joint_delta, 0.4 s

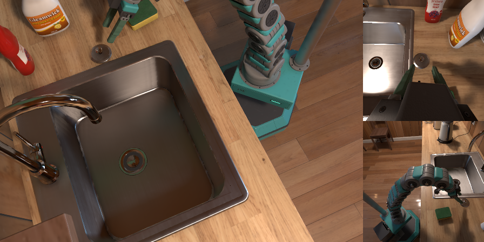R joints 20 6 9 4 -30 36 0, 406 -430 994, 36 -44 -82, -77 -64 0, 46. Torso joints 197. Camera 865 10 1775, -33 -17 -93, -38 93 -4

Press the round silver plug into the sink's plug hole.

R500499502506500494507500
